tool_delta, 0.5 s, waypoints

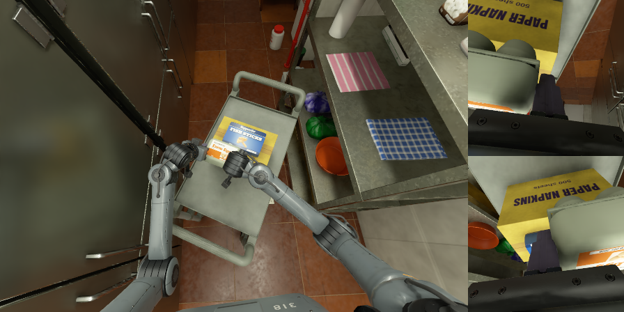R 31 716 259, 11 92 38, -93 -3 36, 0. L -127 713 325, 26 81 52, -91 3 41, 0. Base. Camera 1878, 0 93 37, 100 0 0

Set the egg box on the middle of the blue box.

R408470536499499500501 L418462559500500499501 B500500500
